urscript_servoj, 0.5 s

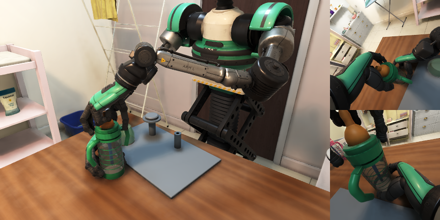R joints 53 11 -48 60 -116 31 -144, 658 64 22, 0 79 -62, 100 0 0, 59, tips 16 9 124, 25 83 125, 6 83 125, -10 43 56, -22 42 51. L joints 75 24 -54 72 59 -70 4, 655 70 155, -1 -2 -100, -83 55 0, 72, tips 15 -4 125, 24 -91 126, 6 -91 126, -10 -40 61, -21 -40 56. Torso joints 239. Base. Camera 920 578 461, -62 -66 -42, -73 69 -1
servoj([0.9191, 0.1990, -0.8450, 1.0385, -2.0326, 0.5344, -2.5199]) # right
rq_move(98) # right
set_thumb([0.016, 0.009, 0.124]) # right
set_index([0.025, 0.083, 0.125]) # right
set_middle([0.006, 0.083, 0.125]) # right
set_ring([-0.010, 0.043, 0.056]) # right
set_little([-0.022, 0.042, 0.051]) # right
servoj([1.3072, 0.4125, -0.9375, 1.2623, 1.0352, -1.2226, 0.0737]) # left
rq_move(63) # left
set_thumb([0.015, -0.004, 0.125]) # left
set_index([0.024, -0.091, 0.126]) # left
set_middle([0.006, -0.091, 0.126]) # left
set_ring([-0.010, -0.040, 0.061]) # left
set_little([-0.021, -0.040, 0.056]) # left
set_torso([0.239])
set_base([0.000, 0.000, 0.0000])

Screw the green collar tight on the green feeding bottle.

servoj([0.9190, 0.1987, -0.8447, 1.0384, -2.0309, 0.5339, -2.5206]) # right
rq_move(138) # right
set_thumb([0.019, 0.047, 0.115]) # right
set_index([0.023, 0.065, 0.123]) # right
set_middle([0.006, 0.065, 0.122]) # right
set_ring([-0.011, 0.043, 0.056]) # right
set_little([-0.021, 0.041, 0.052]) # right
servoj([1.3728, 0.1964, -1.0566, 1.1931, 0.4630, -1.6690, 1.2803]) # left
set_thumb([0.015, -0.003, 0.125]) # left
set_middle([0.007, -0.091, 0.126]) # left
set_ring([-0.010, -0.040, 0.065]) # left
set_little([-0.022, -0.040, 0.058]) # left
set_base([0.000, 0.000, 0.0001])
